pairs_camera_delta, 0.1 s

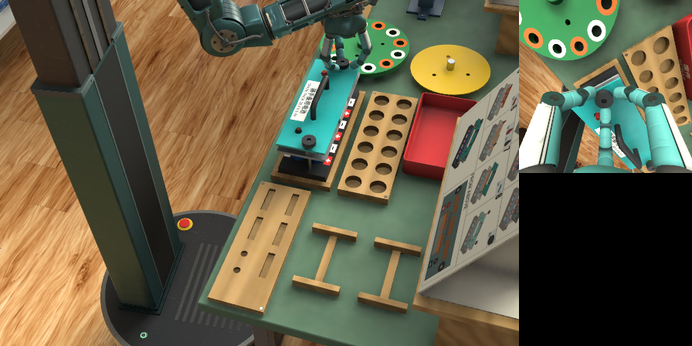R 188 -250 1556, 9 67 74, 17 72 -68, 32, tips 0 -25 152, 20 11 152, -21 12 152. Base. Camera 1114, -8 -67 -74

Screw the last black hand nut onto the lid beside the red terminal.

position x=-1 y=+0 z=+1 rotation rx=-1.0 ry=-9.1 rz=-9.1 grip=-3 thumb thumb_x=+0 thumb_y=+3 thumb_z=+1 index index_x=-3 index_y=-1 index_z=+1 middle middle_x=-1 middle_y=+1 middle_z=+1 | base forward=+0 left=+0 turn_left=+0.0
